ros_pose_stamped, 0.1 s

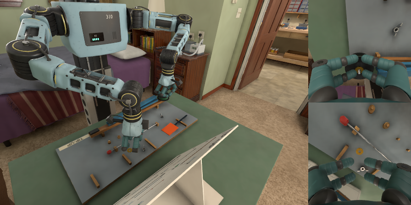R 550 -153 825, 0 0 -100, -64 77 0, 18, tips 19 -18 107, 19 16 107, -19 17 107, -19 -16 107. L 404 171 846, -1 0 -100, 0 -100 0, 5, tips 19 11 109, 19 -10 108, -19 -13 109, -19 13 109. Base. Camera 883 -379 1274, -60 58 -54, 68 73 3
right_pose: {position: {x: 0.5504, y: -0.1529, z: 0.8248}, orientation: {x: -0.342, y: 0.940, z: 0.001, w: 0.000}}
right_gripper: {position: 0.0176}
right_thumb: {thumb_x: 0.0186, thumb_y: -0.0177, thumb_z: 0.1074}
right_index: {index_x: 0.0186, index_y: 0.0160, index_z: 0.1067}
right_middle: {middle_x: -0.0186, middle_y: 0.0170, middle_z: 0.1068}
right_ring: {ring_x: -0.0186, ring_y: -0.0162, ring_z: 0.1066}
left_pose: {position: {x: 0.4035, y: 0.1711, z: 0.8463}, orientation: {x: -1.000, y: -0.001, z: 0.007, w: 0.001}}
left_gripper: {position: 0.0046}
left_thumb: {thumb_x: 0.0185, thumb_y: 0.0106, thumb_z: 0.1087}
left_index: {index_x: 0.0186, index_y: -0.0102, index_z: 0.1083}
left_middle: {middle_x: -0.0186, middle_y: -0.0135, middle_z: 0.1088}
left_ring: {ring_x: -0.0186, ring_y: 0.0130, ring_z: 0.1088}
base: {forward: 0.0000, left: 0.0000, turn_left: 0.000}

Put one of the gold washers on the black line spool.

right_pose: {position: {x: 0.5501, y: -0.1524, z: 0.8162}, orientation: {x: -0.342, y: 0.940, z: 0.000, w: 0.001}}
right_gripper: {position: 0.0163}
right_thumb: {thumb_x: 0.0185, thumb_y: -0.0187, thumb_z: 0.1084}
right_index: {index_x: 0.0186, index_y: 0.0191, index_z: 0.1087}
right_middle: {middle_x: -0.0186, middle_y: 0.0190, middle_z: 0.1088}
right_ring: {ring_x: -0.0186, ring_y: -0.0182, ring_z: 0.1086}
left_pose: {position: {x: 0.4037, y: 0.1708, z: 0.8547}, orientation: {x: -1.000, y: -0.001, z: 0.007, w: 0.001}}
left_gripper: {position: 0.0175}
left_thumb: {thumb_x: 0.0185, thumb_y: 0.0169, thumb_z: 0.1095}
left_index: {index_x: 0.0186, index_y: -0.0169, index_z: 0.1090}
left_middle: {middle_x: -0.0186, middle_y: -0.0171, middle_z: 0.1096}
left_ring: {ring_x: -0.0186, ring_y: 0.0174, ring_z: 0.1096}
base: {forward: 0.0001, left: 0.0000, turn_left: 0.000}
